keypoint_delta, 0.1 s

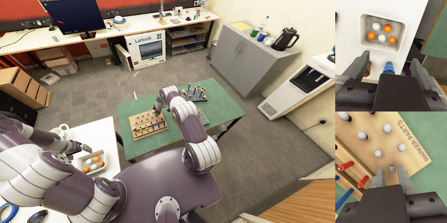R -94 886 562, -21 98 3, 15 0 99, 32. L -513 709 168, 0 100 0, 92 0 38, 94. Base. Camera 1699, 0 83 55, 100 0 0

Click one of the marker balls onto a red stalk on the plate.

R498514501500500500500500500 L500500500500501501500500501 B500500500
